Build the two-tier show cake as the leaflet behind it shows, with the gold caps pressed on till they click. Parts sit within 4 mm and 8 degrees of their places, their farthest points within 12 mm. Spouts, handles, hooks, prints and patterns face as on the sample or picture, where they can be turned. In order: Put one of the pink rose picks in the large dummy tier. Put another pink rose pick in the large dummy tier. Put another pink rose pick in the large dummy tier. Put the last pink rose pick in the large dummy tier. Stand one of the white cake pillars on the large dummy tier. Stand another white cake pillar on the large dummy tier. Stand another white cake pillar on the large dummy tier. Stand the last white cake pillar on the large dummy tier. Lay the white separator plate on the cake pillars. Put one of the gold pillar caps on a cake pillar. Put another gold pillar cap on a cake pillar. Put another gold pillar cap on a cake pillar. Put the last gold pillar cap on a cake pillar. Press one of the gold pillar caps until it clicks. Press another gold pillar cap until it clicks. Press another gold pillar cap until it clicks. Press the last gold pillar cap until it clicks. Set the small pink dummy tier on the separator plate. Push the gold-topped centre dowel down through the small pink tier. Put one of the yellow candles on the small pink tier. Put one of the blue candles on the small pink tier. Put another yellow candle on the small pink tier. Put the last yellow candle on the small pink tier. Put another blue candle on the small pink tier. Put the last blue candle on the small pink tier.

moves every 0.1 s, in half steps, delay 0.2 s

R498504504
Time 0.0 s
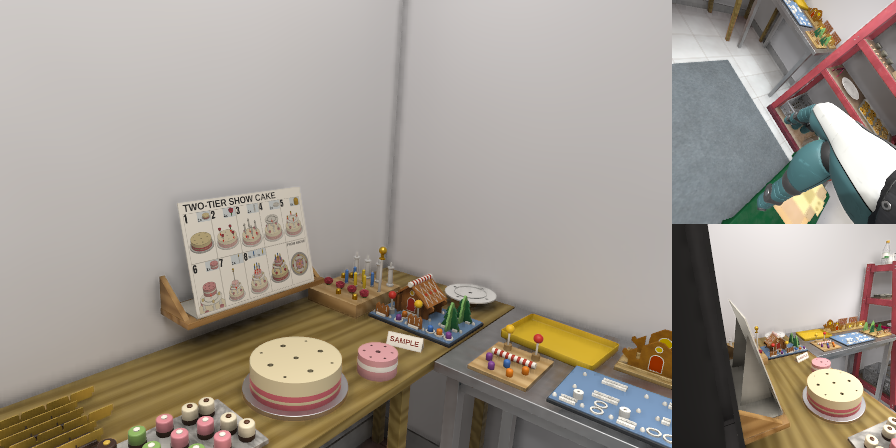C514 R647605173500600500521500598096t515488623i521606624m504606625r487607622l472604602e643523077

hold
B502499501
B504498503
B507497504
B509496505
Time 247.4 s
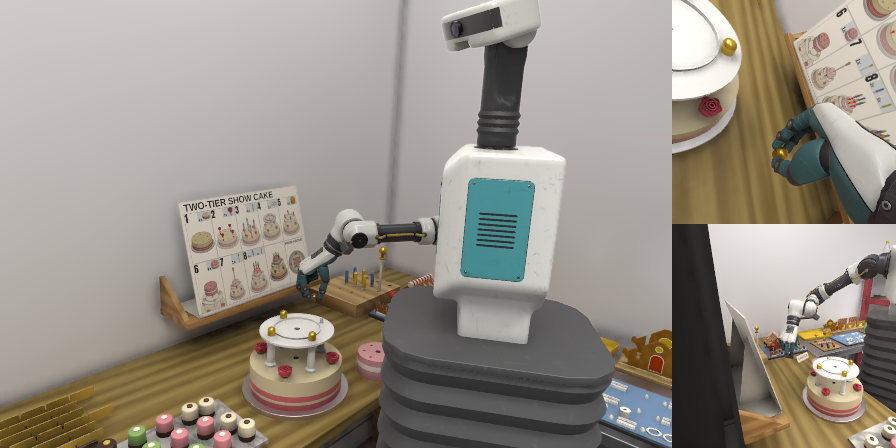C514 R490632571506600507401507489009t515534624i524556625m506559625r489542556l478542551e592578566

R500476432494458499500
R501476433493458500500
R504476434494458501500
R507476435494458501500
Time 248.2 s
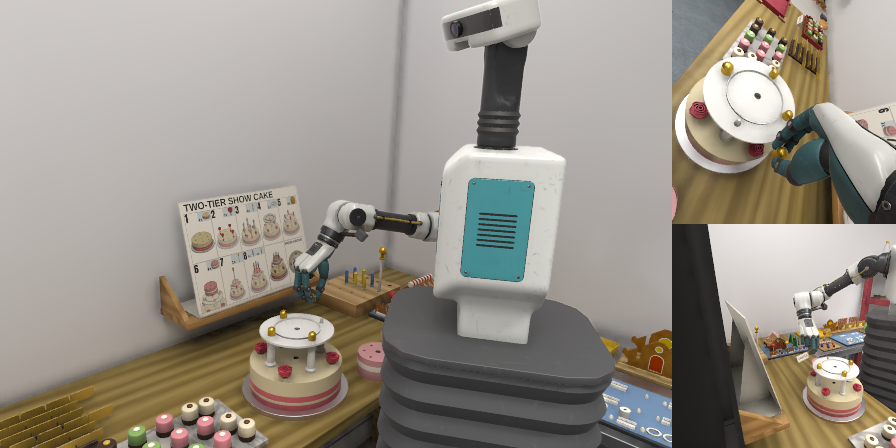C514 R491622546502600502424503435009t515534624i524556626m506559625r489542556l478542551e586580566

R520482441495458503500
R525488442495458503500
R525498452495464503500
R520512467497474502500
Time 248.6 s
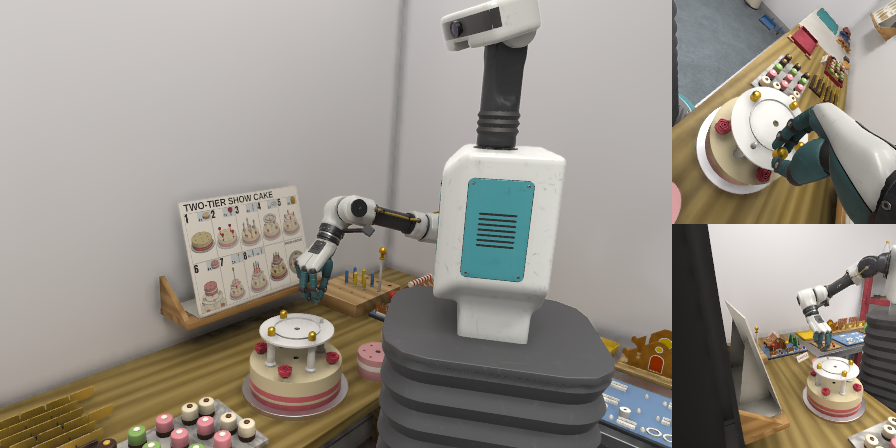C514 R494618535500600499444499417009t515534624i524556626m506559625r489542556l478542551e584582565

R512518481497484502500
hold
R503506493
hold
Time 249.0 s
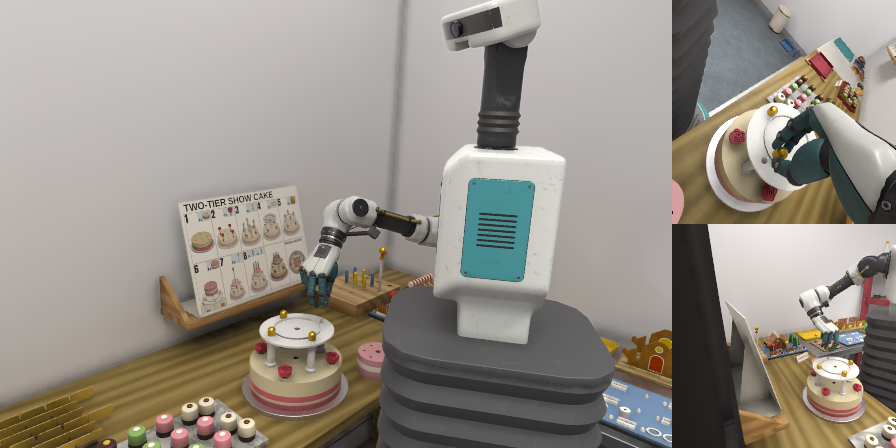C514 R497620531498600497456497410009t515534624i524556626m506559625r489542556l478542551e585584563

hold
R500512496
R501522494
R501528494
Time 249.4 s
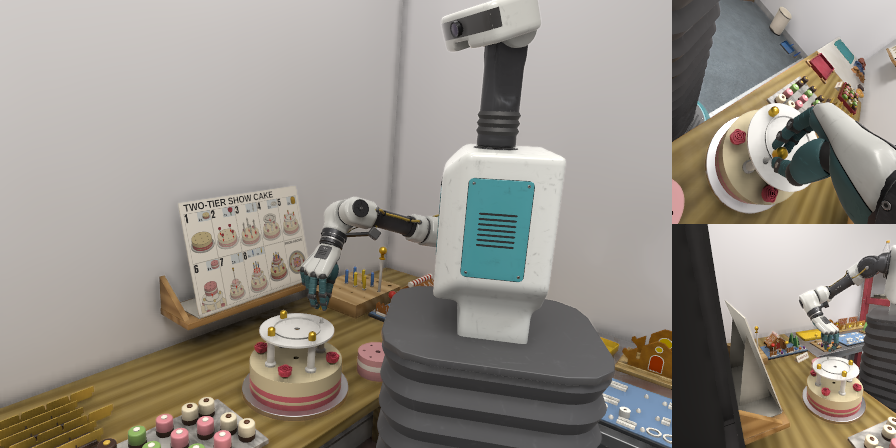C514 R497620531498600497456497410009t515534624i524556625m506559625r489542556l478542551e585584563

R501526494502500499500
R501524494
R501522494t501510497i498493497m500494497r500501500
R501522494
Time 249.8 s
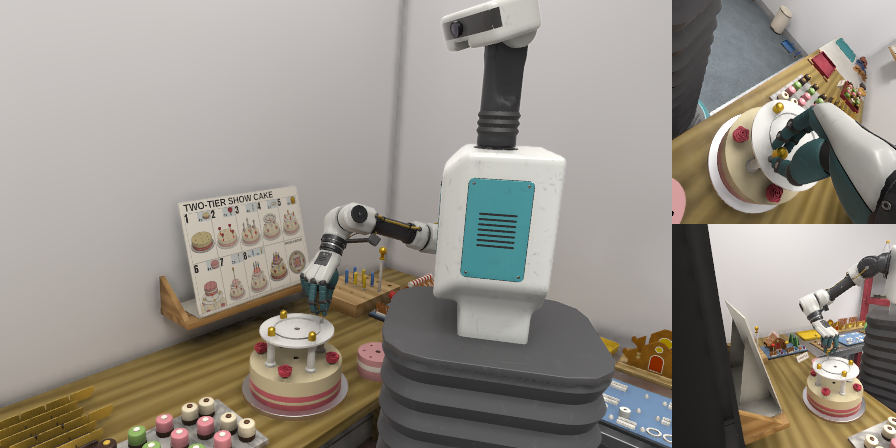C514 R498625531499600497456497410009t515534624i524556625m506559625r489542556l478542551e585589559

R500522496
hold
hold
hold
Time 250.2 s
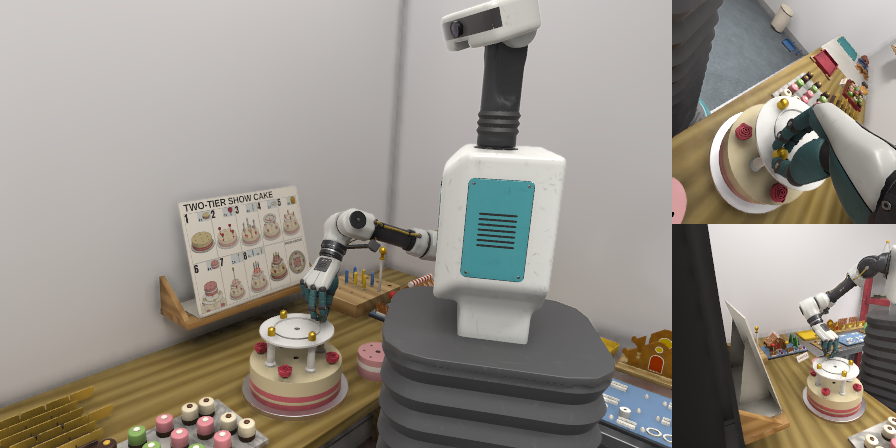C514 R497628531499600497455497410009t514533624i523555625m506559624r490543556l478542551e585592557

R501502494
hold
Rt501505499i500497499m500497499
R500500496t501500500i500500501m500499500
Rt500498500i500502500m500502500
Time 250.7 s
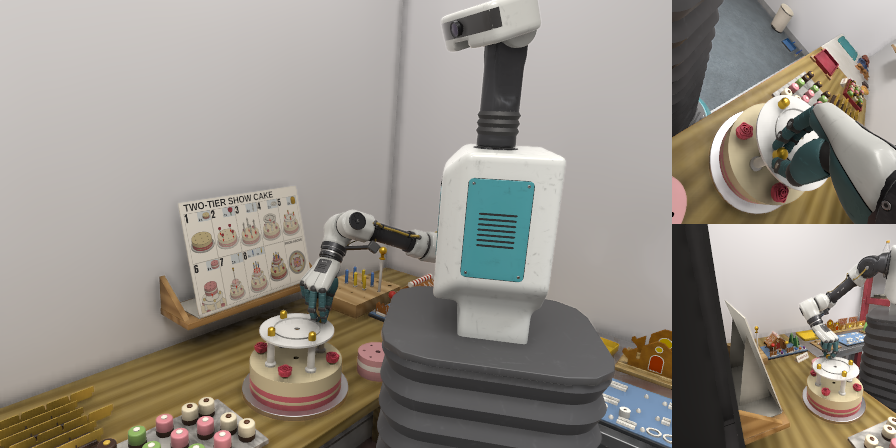C514 R498629531499600498455497410009t514533624i523555625m506559624r490543556l478542551e585593556

R501498497t500496500i500504500m500504500
Rt500495500i500509499m500507500r500499502l500499501
R501500494i500510500m500507501r500500504l501498505
Rt501498500i500507500m500503501r500499504l500499503
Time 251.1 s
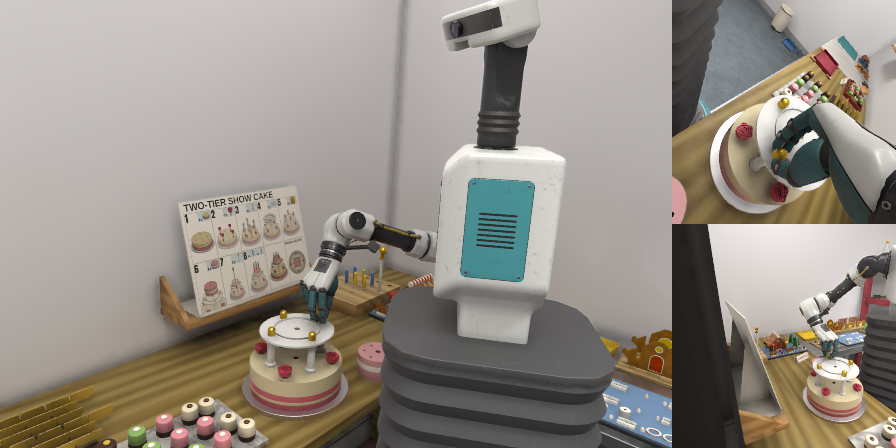C514 R497628531499600498455497411015t514530624i524558625m506562625r490543556l478542551e585592557

Ri500502500r501497504l501498506
Rm500499500r500498504
R500500496r500499504
R500492496r500501503l500500502
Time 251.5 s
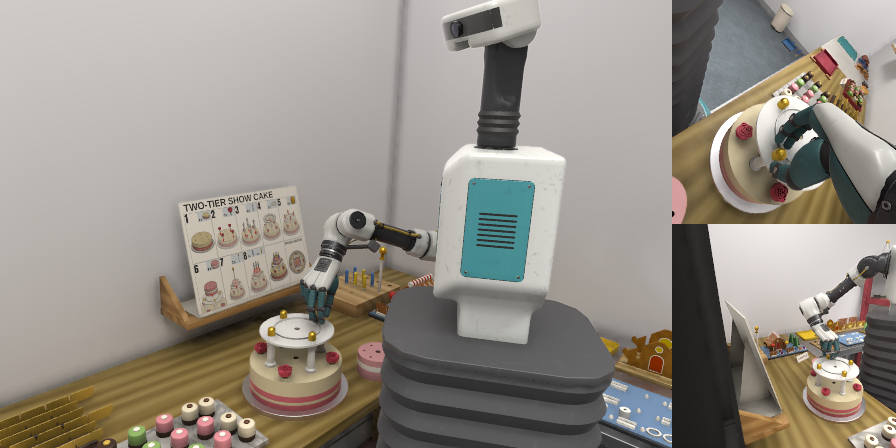C514 R498628531499600498455497411024t515527624i524566625m506566626r490541561l478540556e585592557

R501482494r500500502
R501476494r500500502
R501476494
R499484494
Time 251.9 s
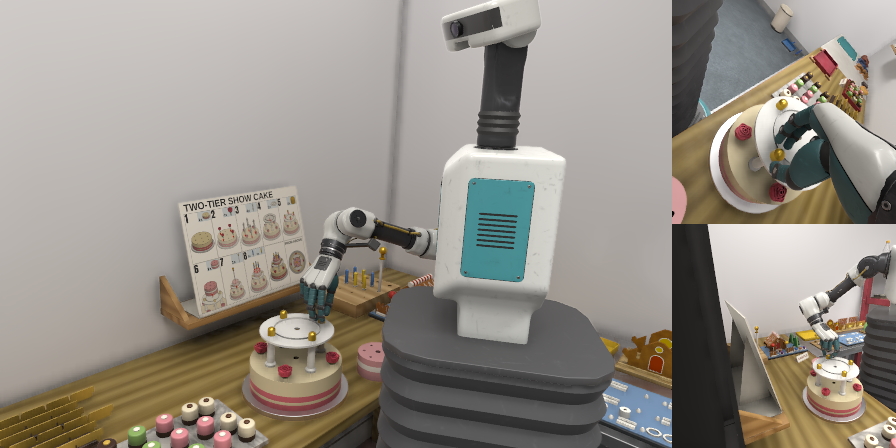C514 R498626531499600497455497411024t515527624i524566625m506566625r490541565l478539559e585591558

hold
hold
R501504494
hold
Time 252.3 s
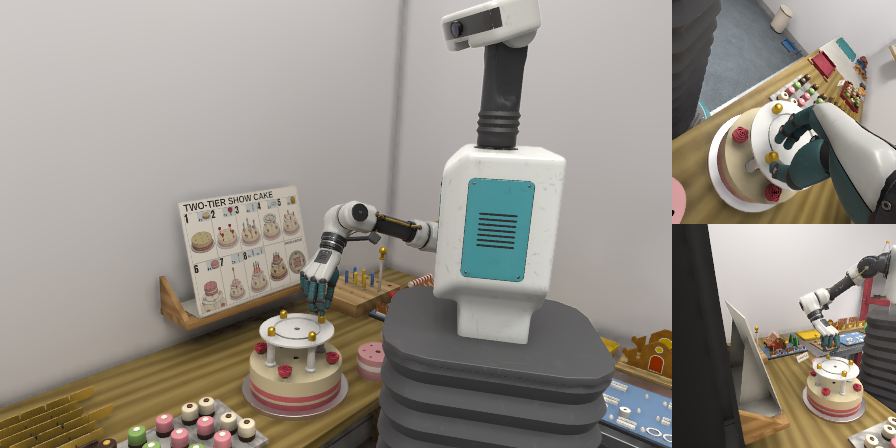C514 R497623531499600498455497411024t515527624i524566625m506566625r490541566l478539559e585587561

Rt504502500i500504501m500501500
Rt527513497i502524501m500512503r500499507l501500501
Rt546533485i503549493m500545502r499507532l500499514
Rt547550469i502561481m499564493r494547553l492521541
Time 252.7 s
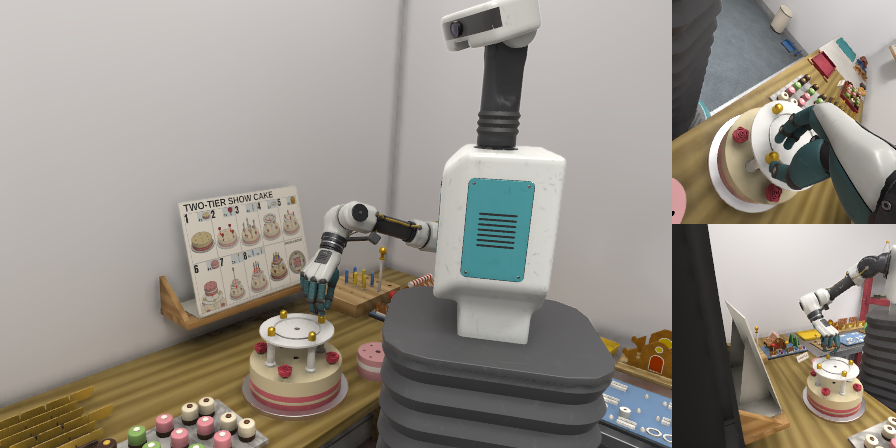C514 R498623531499600497455497411024t517528625i524568626m506567625r490540566l478539559e585587561

Rt523558457i501553472m498569477r494592534l481564538
Rt497549462i500529479m498543478r494593504l481582511
Rt488529476i500513488l486563487
Rt494510492i499500500m499503497r499519487l495526484
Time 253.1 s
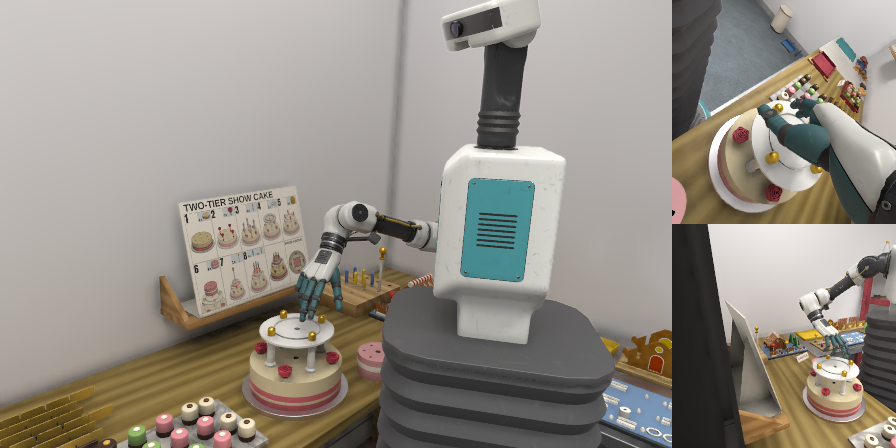C514 R498623531499600498455497411035t568591583i527638602m505645611r484620616l462593604e585587561

Rt498494506i493477518m499479513r500495503l499505496
Rt494479513i490444529m499432516r502451517l502484511
Rt481465513i493418522m501403484r506411495l511441512
Rt469455502i497430508m502421456r506415462l518422483
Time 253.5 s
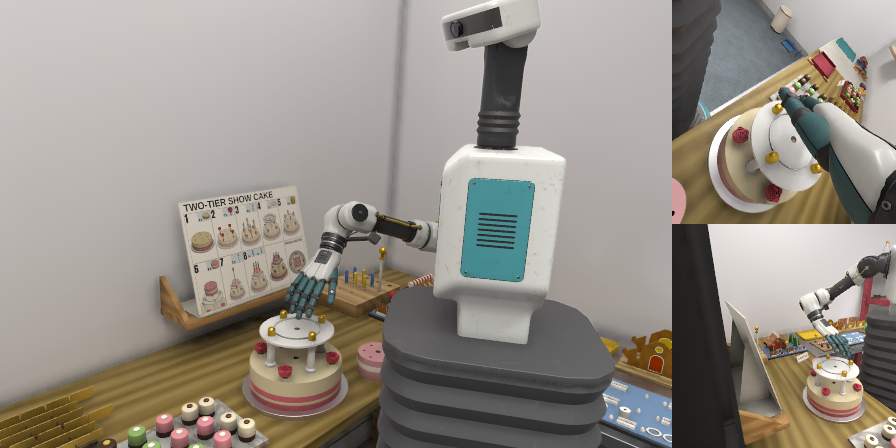C514 R498623531499600497455497411011t558595582i520619617m504623622r483626613l459617591e585587561

Rt471462494i500457497m502461455r504450447l515439460
Ri500486497m501491478l511475461
Rt491490497i500495499m501498493l504497481
Rt496497498i501496499m500499495r500500496l501500495
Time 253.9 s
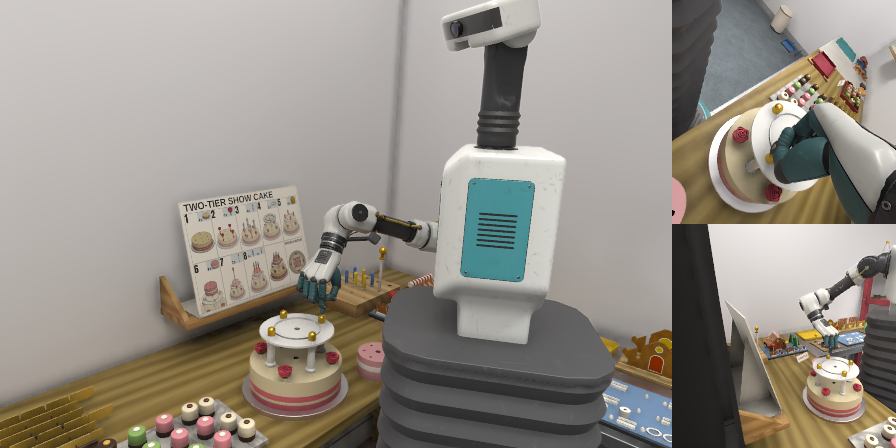C514 R498623531499600497455497411000t527548584i517551625m506544579r490541570l477538565e585587561

R500500496497498499500t498498499i500497499m500500496
R501498497493494500500r500500499
R499496498487488501500t499499498l500500499
R498494501480482503500t499500498
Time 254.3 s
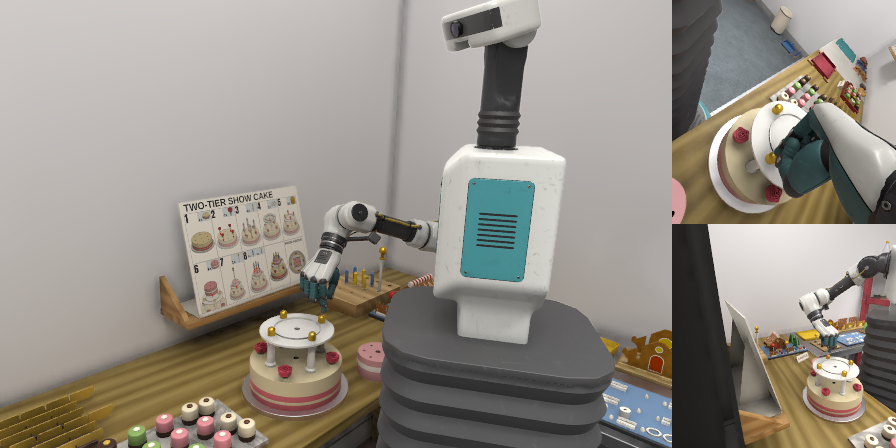C514 R498623531499600496457495410000t522544582i517548625m506543574r490541566l478538560e585586562

R494494501476480503500t499500499
R492494502475478501500
R496500500478480502500
R499506498484484501500
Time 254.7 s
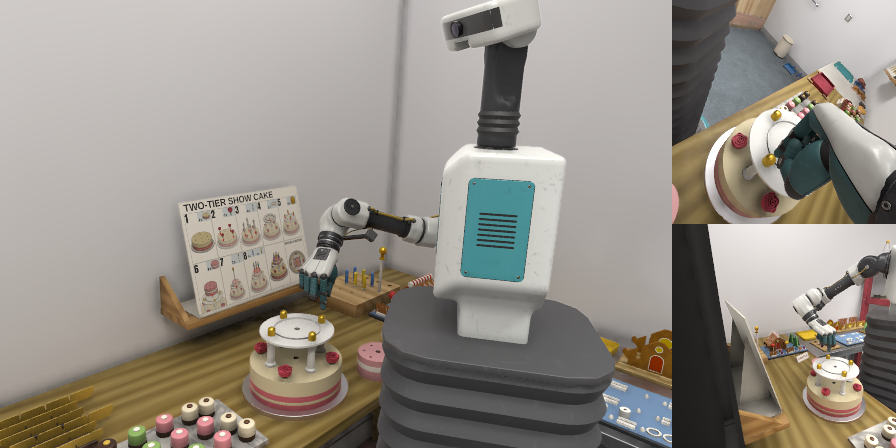C514 R497621532499598482468482407000t521544580i517547624m506544574r490540566l478538559e582585563

R501510497491492501500
hold
R502504496
R502502496
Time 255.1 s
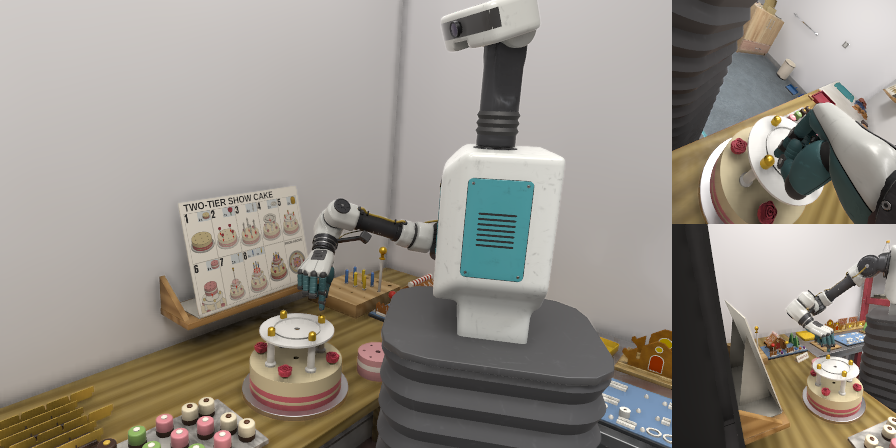C514 R496622531500596473475474407000t521544580i517547624m506544574r490540566l478538559e579588561

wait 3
R502500499
R503500501
hold
hold
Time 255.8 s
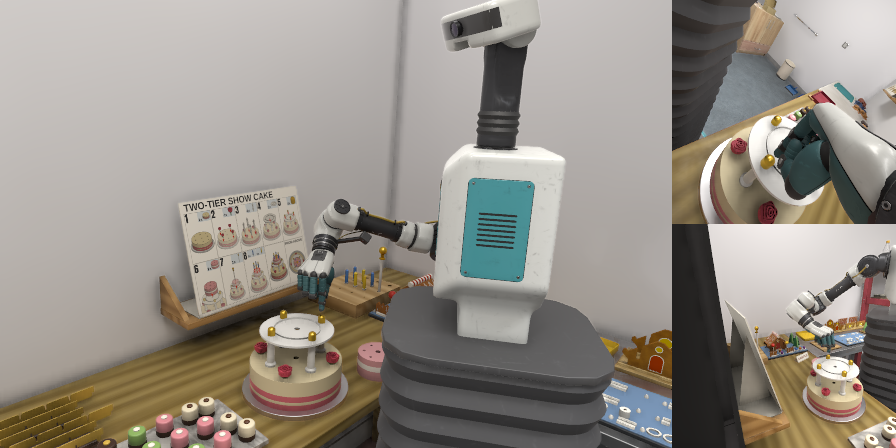C514 R496622531500596474475474407000t521544580i517547624m506544574r490540566l478538559e579588561

hold
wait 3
R502512496
R501520494
R501524494
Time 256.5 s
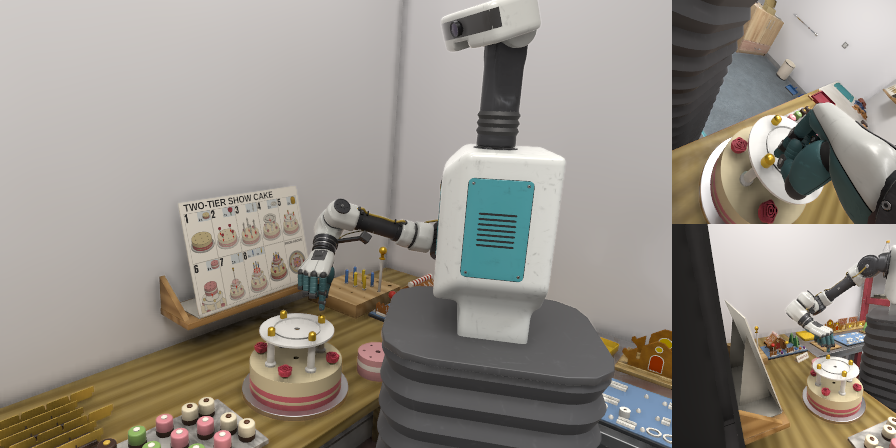C514 R496623532500596474475474407000t521544580i517547624m506544574r490540566l478538559e579588561

R501516494
hold
R503506498
hold
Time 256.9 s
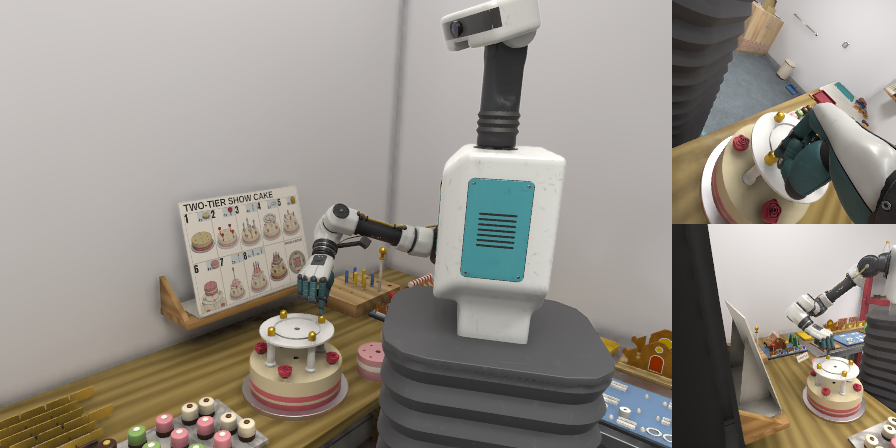C514 R496626532500596473475474407000t521544580i517547624m506544574r490540566l478538559e579590559

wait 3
R504514500501500497500i500501500
R506522501
R507528503500500496500i500502501
R505534504i500501501
R506534506
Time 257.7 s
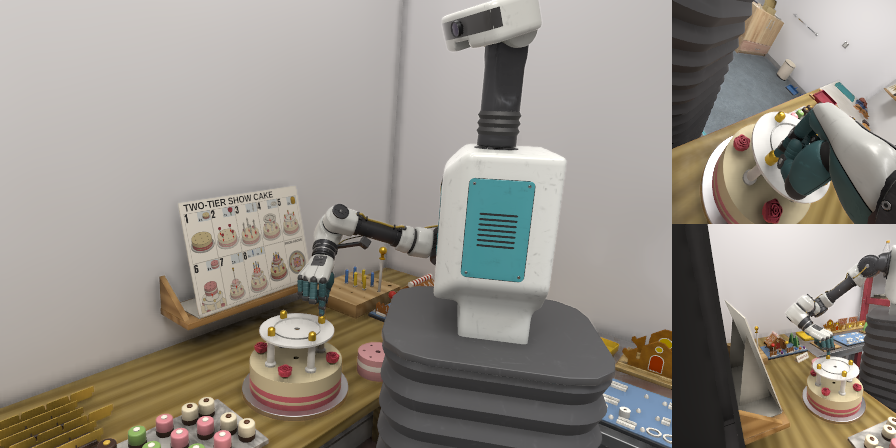C514 R496626532500596473475474407000t521544580i517548624m506544574r490540566l478538559e578591559

R507532503
R506524501i500499500
R503514498504500500500i500496499
R502508496
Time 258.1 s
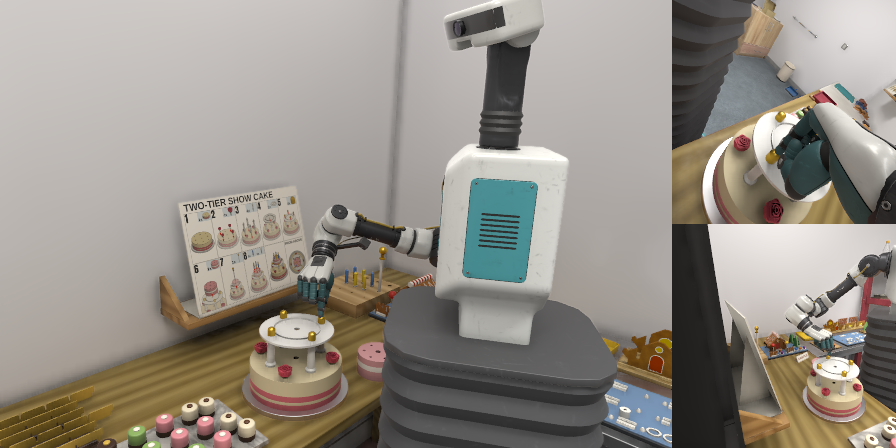C514 R496626532501596472475473407000t521544580i517552626m506544574r490540566l478538559e578591558

R503502493
Ri501496499
R504502495503500501500i501496499
hold
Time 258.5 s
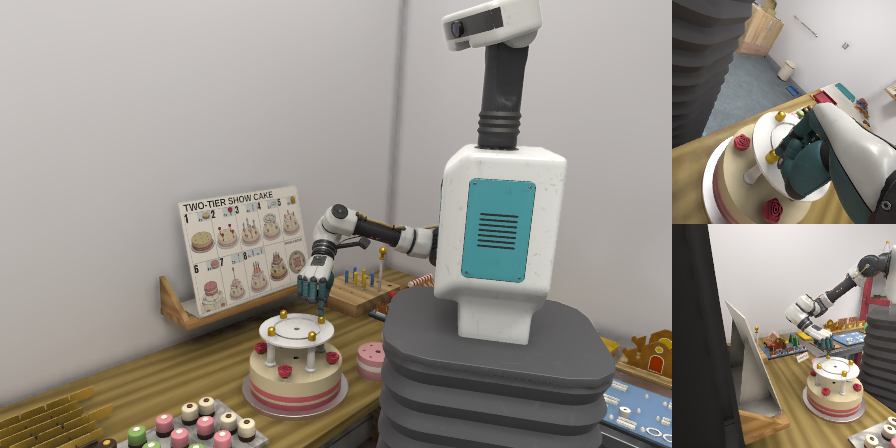C514 R496626532501596473475474407000t521544580i517550625m506544574r490540566l478538559e578591559

Ri500497499
Ri500497499
R499492498
R494468499500502500500
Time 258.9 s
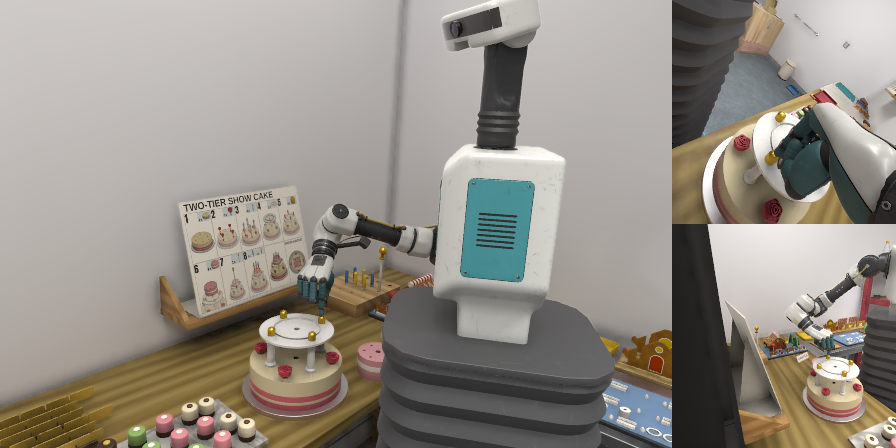C514 R496626532501596473475474407000t521544580i517548625m506544574r490540566l478538559e579591559

R470452504500504500500
R436452511500506500500i500501500
R404474516500508500500
R393504517500508500500i500502501
